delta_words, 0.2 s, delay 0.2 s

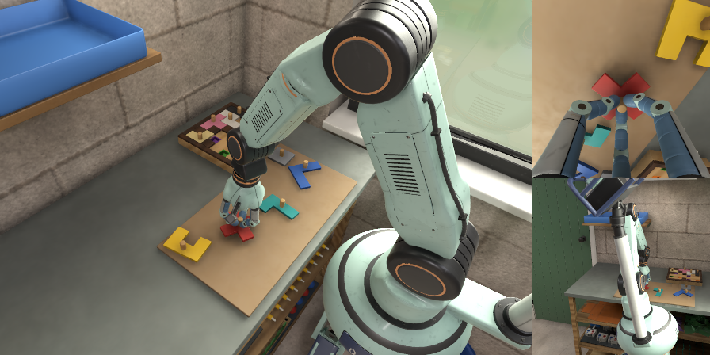R -17 694 569, -7 100 3, -70 -7 71, 8, tips 0 -11 146, 10 6 146, -11 7 146. Base. Camera 737, 5 69 72, 100 -7 0

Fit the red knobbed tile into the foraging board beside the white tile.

R up 23 away 69 ccw 3 close 8t500514492i481490488m518490488 B500500500
